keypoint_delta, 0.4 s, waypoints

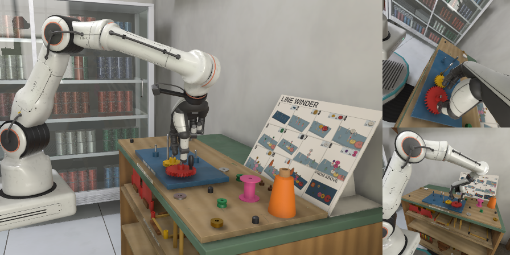R -25 284 1012, -1 100 0, -20 0 98, 53, tips 21 30 177, 34 104 178, 9 104 178, -14 58 87, -30 56 79. Base. Camera 389, 0 20 98, 100 -2 0

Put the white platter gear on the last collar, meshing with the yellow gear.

R503465648469499489529500511t500494500i500505500m500505500r500500506l500500506 B500500500
